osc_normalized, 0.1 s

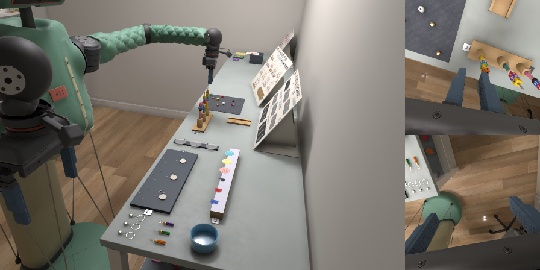R 507 -538 1192, 0 0 -100, 0 -100 0, 110. L 567 546 1052, 0 -1 -100, 10 -100 1, 21. Base. Camera 834 -859 1526, -18 86 -48, 97 23 4

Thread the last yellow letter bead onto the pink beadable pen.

[0.001, 0.002, 0.001, 0.000, 0.000, 0.000, -1.00, 0.011, 0.144, -0.055, 0.003, 0.006, 0.081, 0.61, 0.000, 0.000, 0.000]
